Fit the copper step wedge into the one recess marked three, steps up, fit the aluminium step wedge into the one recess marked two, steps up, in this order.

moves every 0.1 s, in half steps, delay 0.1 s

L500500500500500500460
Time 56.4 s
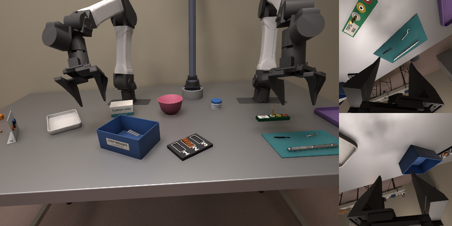C525 R434561397520583448597489520075 L590562380492591460559472424075

L493500500500498500460
L483502499501494502461
L466504495502486503500
L450506492500476504500
L435506491502468506500
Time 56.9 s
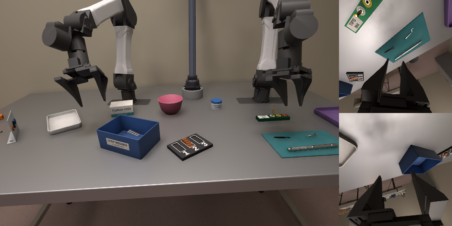C525 R434561397520583448597489520075 L584563379494592460566474430034

L425506491503462508500
L420504489503460508500
L418506491502460506500
L419508492502462506500
L420510494503462508500
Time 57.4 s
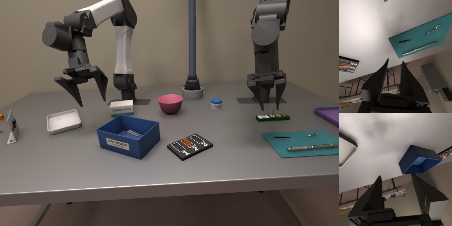C525 R434561397520583448597489520075 L565565377501592461587480455034

L423508495504460507500
L423506495504460507500
L423506495504462507500
L421508496504462507500
L420510494504460507500
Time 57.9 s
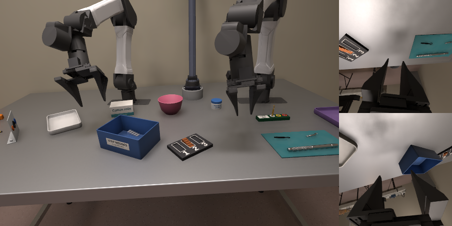C525 R434561397520583448597489520075 L546567375507593465598488486034

L419510495504460507500
L422508497504462507500
L425508498503462505500
L430510497503460505500
L434512497504460507500
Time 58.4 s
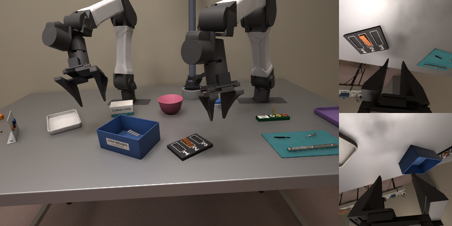C525 R434561397520583448597489520075 L527569373512595470598494520034

L446514497504464507500
L454514498503468505500
L454518498503470505500
L447524498502474503500
L451528498502478503500
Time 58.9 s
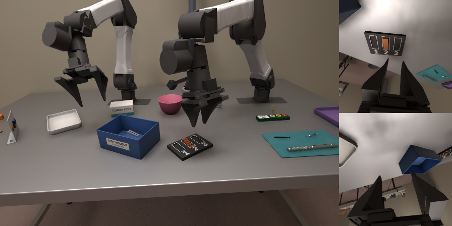C525 R434561397520583448597489520075 L515572372514596475589499546034

L461528499502482503500
L477522498504486502500
L486516500503490501500
hold
L497506502
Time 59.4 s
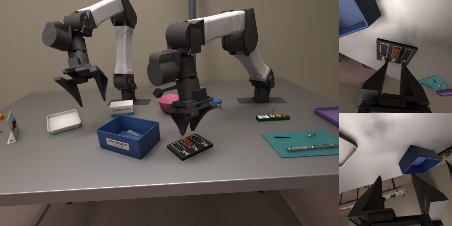C525 R434561397520583448597489520075 L509576371514596478583500555034

hold
hold
hold
L502518503503502501500
L505532504504504502500
L503536508504506502500
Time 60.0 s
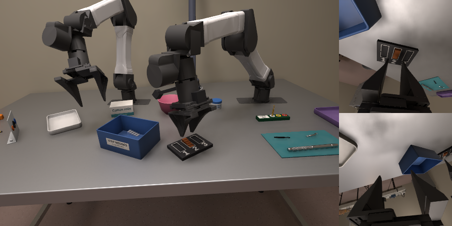C525 R434561397520583448597489520075 L508580371513597478584500554034

L500526504502504503500
L500514500
L499508498
hold
L501506497501500502478
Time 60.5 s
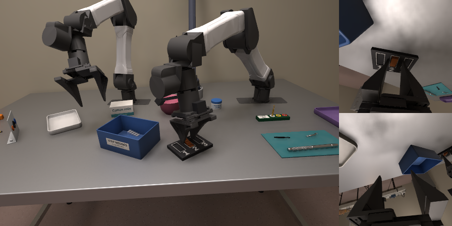C525 R434561397520583448597489520075 L509584372512597479585501552034

L501506497
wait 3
L500506500500500500497
hold
L503506498
hold
hold
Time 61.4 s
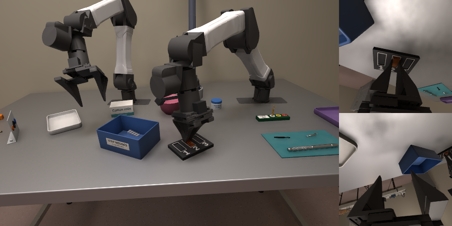C525 R434561397520583448597489520075 L509584372511597479585501552015

L502494499
L504480500500500500500
L512472504497500502500
L522474512493500504500
L532482520490500506500
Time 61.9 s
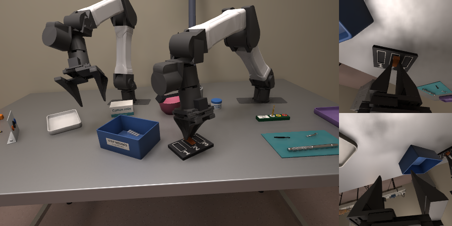C525 R434561397520583448597489520075 L511581373511597478585502552015

L531490518488500508500
L524502508
L512508500495500503500
L502508499
hold
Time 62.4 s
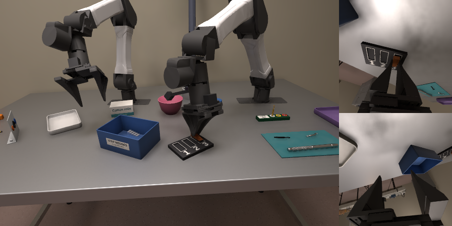C525 R434561397520583448597489520075 L515582376508596474585507552015

hold
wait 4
L501488494
L503486493498498501500
L503488493
L503490493
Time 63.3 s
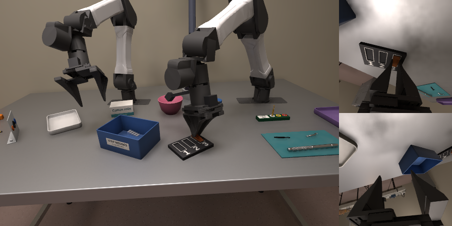C525 R434561397520583448597489520075 L516582376509596475585506553015

hold
L501494494496500500500
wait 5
L498496497
L497502495498500504500
L500502493
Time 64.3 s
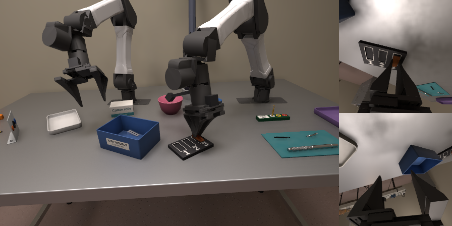C525 R434561397520583448597489520075 L516582376509596473585507553015

L499502498
L503500501500500500500
L504500502
L501500509501502497500
L500500514
L497500514502502499500
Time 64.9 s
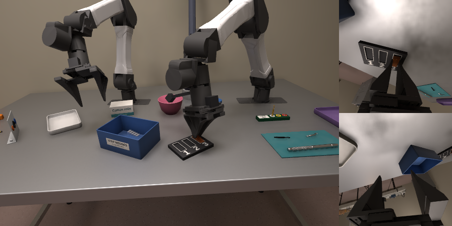C525 R434561397520583448597489520075 L516583376509596473585507553015

L494502509
L499504503500500500500
L507504496498498501500
L503504498
hold
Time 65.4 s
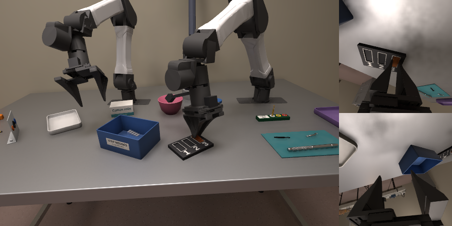C525 R434561397520583448597489520075 L516583377508596473585507552015

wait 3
R507500493504504500460 L503502498500498500515
R516502488508508502460 L502498499
R522500479515514502464 L502478503500500500500
R528498473520520502500 L507456507500502500500
R533500467524526501500 L527440504
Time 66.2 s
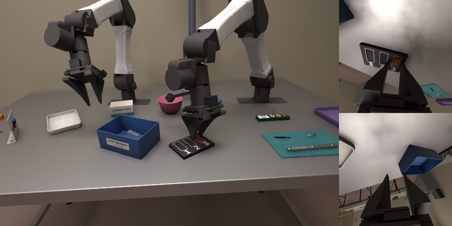C525 R437561395516587453599488512033 L516582377509596474585507553030

R539502468527528502500 L550434504498498501500
R539502468528528503500 L576444508
R539500468528528503500 L601462514
R537502469529528501500 L618472522
R535504473529528501500 L618472525
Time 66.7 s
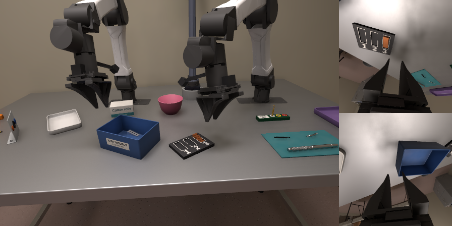C525 R447561386506596471599490487033 L533570380509596473585507553030

R530506476527526502500 L611470522
R527508478525524503500 L602472518
R527514476523522502500 L582478514
R532520475520520502500 L560486512
R530522476517516501500 L537492510
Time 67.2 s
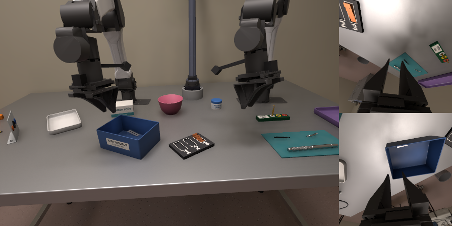C525 R454563380501600491594495465033 L557563384509596473585507553030

R526524481514512503500 L520494506
R515520486509508504500
R509516492506506501500
hold
R502504499503502501500
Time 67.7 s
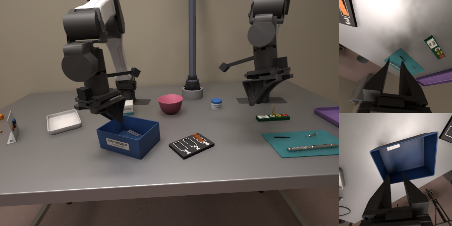C525 R459568377501600499590499457033 L561563385509596473585507553030

hold
hold
hold
R507516515501498502500
R513532532500494500500
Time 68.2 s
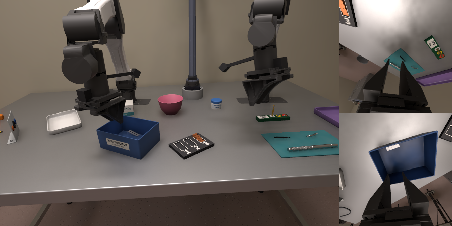C525 R459569377500600499590499457033 L561563385509596473585507553030

R520544546502492499500
R520542546500492500500
R519538538497494499500
R517536530497496499500
R511530517
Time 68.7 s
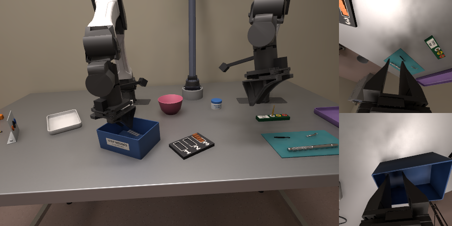C525 R463579387501600500593499462033 L561563385509596473585507553030

R506524510499498498500
hold
R504504502
hold
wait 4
R504506500
